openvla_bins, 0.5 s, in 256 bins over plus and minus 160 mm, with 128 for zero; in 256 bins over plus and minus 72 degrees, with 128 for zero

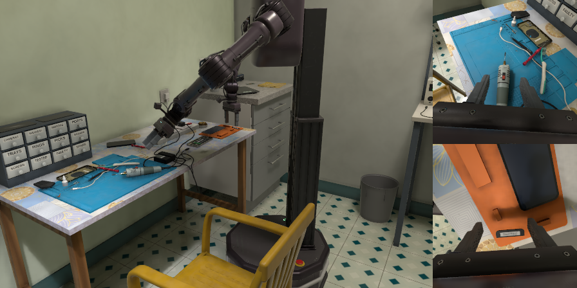R 90 -127 2035, 2 95 32, -61 -25 75, 78. L -287 1 1432, -69 72 -6, -38 -29 88, 52. Base. Camera 603, -2 -94 -33

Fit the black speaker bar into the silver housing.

148 122 148 128 132 129 180 128 128 128 128 128 128 121 128 128 128
